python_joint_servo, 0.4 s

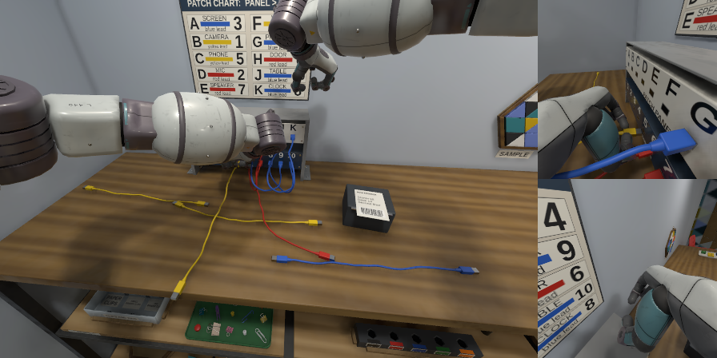R joints 155 27 -115 79 -111 87 -40, 977 -195 307, 53 9 -84, 17 -98 0, 14, tips 24 34 133, 26 83 135, 9 54 93. L joints 134 18 -109 86 -124 95 -19, 922 47 74, 53 -7 -85, -15 -99 -1, 2, tips 25 -41 133, 27 -71 135, 8 -56 79. Torso joints 292. Base. Head -5 34. Camera 263 -8 460, 83 -7 -56, -9 -100 0
right.servo_j([2.700, 0.468, -1.998, 1.383, -1.934, 1.519, -0.695])
right.gripper.move(0.014)
right.move_thumb(0.024, 0.034, 0.133)
right.move_index(0.026, 0.083, 0.135)
right.move_middle(0.009, 0.054, 0.093)
left.servo_j([2.347, 0.311, -1.897, 1.499, -2.165, 1.663, -0.325])
left.gripper.move(0.002)
left.move_thumb(0.025, -0.041, 0.133)
left.move_index(0.027, -0.071, 0.135)
left.move_middle(0.008, -0.056, 0.079)
torso.move(0.292)
base.move(0.000, 0.000, 0.000)
head.move(-0.086, 0.592)

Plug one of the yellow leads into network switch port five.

right.move_thumb(0.024, 0.033, 0.133)
right.move_index(0.025, 0.083, 0.135)
left.servo_j([2.346, 0.293, -1.903, 1.466, -2.167, 1.667, -0.338])
left.gripper.move(0.000)
left.move_thumb(0.026, -0.052, 0.129)
left.move_index(0.029, -0.061, 0.130)
left.move_middle(0.008, -0.055, 0.080)
head.move(-0.085, 0.592)
